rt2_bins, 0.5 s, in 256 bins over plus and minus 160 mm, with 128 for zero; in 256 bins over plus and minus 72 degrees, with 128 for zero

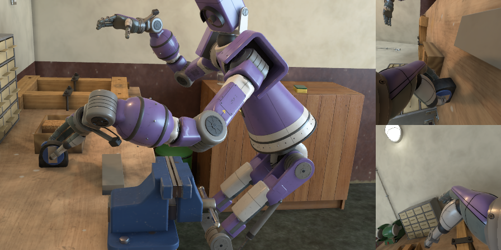R 500 -240 312, 37 86 -35, 89 -22 41, 96, tips 15 -12 123, 21 106 124, 4 106 125, -13 107 122. L 644 383 38, 71 -3 -70, 5 100 0, 30, tips 15 -22 124, 21 -67 125, 4 -67 126, -13 -66 122. Camera 484 1456 438, -16 -94 -29, -99 16 5

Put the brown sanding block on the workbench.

0 128 128 128 128 128 128 0 128 128 128 128 128 128 128 128 128 128 128 128 128 128 128 128 128 128 112 128 137 128 128 117 128 128 117 128 128 116 127
